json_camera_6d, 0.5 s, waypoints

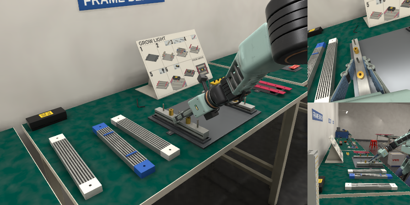R 101 55 917, -45 35 82, 77 -30 56, 29. Base. Camera 1302, -5 -90 -43
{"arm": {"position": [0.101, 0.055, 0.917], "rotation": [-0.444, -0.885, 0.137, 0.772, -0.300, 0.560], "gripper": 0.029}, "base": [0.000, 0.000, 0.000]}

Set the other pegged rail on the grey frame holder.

{"arm": {"position": [0.101, 0.063, 0.918], "rotation": [-0.439, -0.892, 0.111, 0.770, -0.310, 0.557], "gripper": 0.018}, "base": [0.000, 0.000, 0.000]}
